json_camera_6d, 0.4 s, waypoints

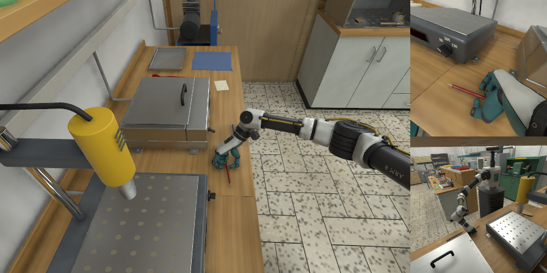R 84 130 873, 5 93 36, -100 7 -4, 13, tips 17 27 106, 17 67 108, 6 44 74, -10 40 66, -21 39 60. Camera 718, -2 -69 -72
{"arm": {"position": [0.084, 0.130, 0.873], "rotation": [0.061, 0.353, -0.934, -0.997, 0.071, -0.038], "gripper": 0.013, "thumb": [0.017, 0.027, 0.106], "index": [0.017, 0.067, 0.108], "middle": [0.006, 0.044, 0.074], "ring": [-0.010, 0.040, 0.066], "little": [-0.021, 0.039, 0.060]}}

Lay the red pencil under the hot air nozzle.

{"arm": {"position": [0.084, 0.131, 0.874], "rotation": [0.061, 0.353, -0.933, -0.997, 0.071, -0.039], "gripper": 0.008, "thumb": [0.017, 0.032, 0.106], "index": [0.017, 0.062, 0.108], "middle": [0.006, 0.044, 0.074], "ring": [-0.010, 0.040, 0.066], "little": [-0.021, 0.039, 0.060]}}
